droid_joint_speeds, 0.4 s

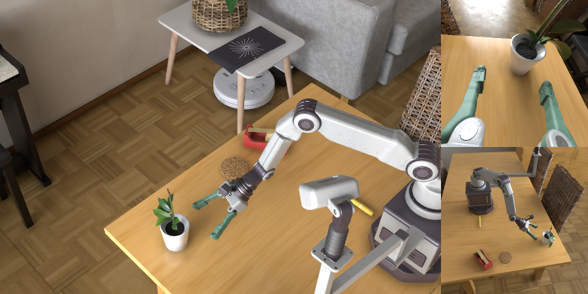R joints -30 71 92 126 43 17, 432 383 74, 25 77 -59, 95 -31 0, 100. Camera -280 1034 1375, 49 -49 -72, -70 -72 1

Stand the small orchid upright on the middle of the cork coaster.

[-0.13, 0.35, -0.88, -0.44, -0.33, 0.70, 0.00]
